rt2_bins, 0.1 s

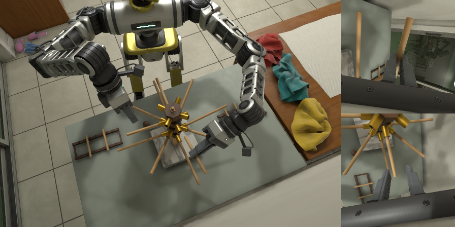R 520 -67 401, 30 24 -92, 87 32 36, 30. L 640 106 315, 36 -81 -46, -2 -50 86, 9. Base. Camera 810 37 1005, -42 2 -91, 12 99 -4

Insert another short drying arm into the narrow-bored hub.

0 128 128 128 128 128 128 186 126 125 127 126 127 124 255 128 128 128
